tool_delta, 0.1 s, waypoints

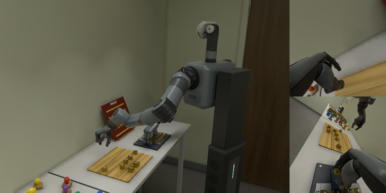R 56 773 1638, -1 100 -2, -79 -2 -61, 16, tips 16 29 123, 25 63 124, 6 62 123, -13 40 64. L -229 679 1401, -3 100 2, 98 3 -22, 16, tips 16 -24 123, 25 -68 125, 6 -44 75, -13 -40 66. Base. Camera 1613, 1 27 96, 100 -2 0

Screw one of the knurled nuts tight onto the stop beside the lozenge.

R500502500499499533485t502510498i500496499m500499500r500500498 L500500500500500500501t500500500i500500500m500500500r500500500 B500500500
